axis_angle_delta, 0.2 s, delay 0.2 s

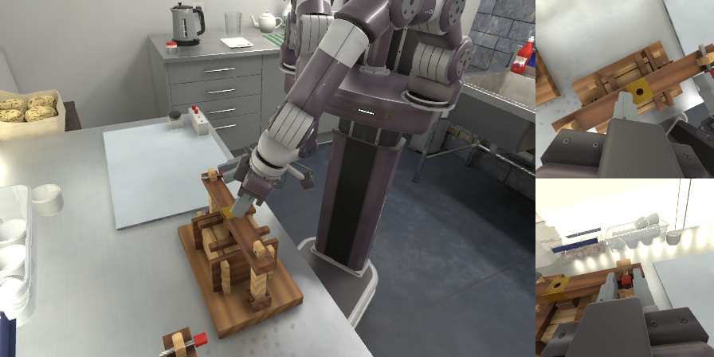R 456 -147 190, 87 -46 -16, -47 -88 -2, 28. L 562 -14 213, 18 -37 -91, -89 -45 0, 0. Base. Camera 964 335 673, -67 -46 -58, -59 81 4

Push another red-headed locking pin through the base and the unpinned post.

right position: -2.6 1.3 0.5; rotation: 0.17 0.91 0.37 0.1
left position: 0.1 0.0 0.0
base: 0.0 0.0 0.0
